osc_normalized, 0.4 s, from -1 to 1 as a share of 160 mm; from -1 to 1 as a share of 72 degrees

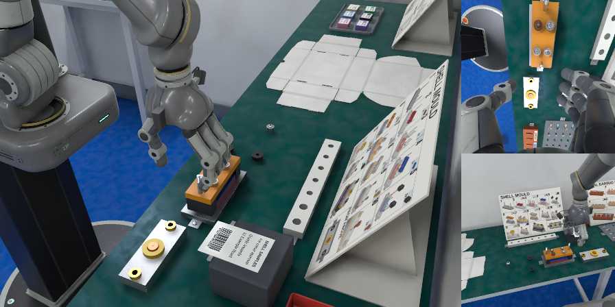R 476 -17 155, 0 0 -100, 100 6 0, 85, tips 0 -55 175, 30 52 178, 0 53 178, -30 53 178. Camera 870 -525 670, -40 68 -61, 88 47 -5

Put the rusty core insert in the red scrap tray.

[0.030, 0.209, 0.011, 0.000, 0.000, 0.000, -0.12, 0.000, 0.000, 0.000, 0.000, 0.000, 0.000, 0.000, 0.000, 0.000, 0.000, 0.000, 0.000]
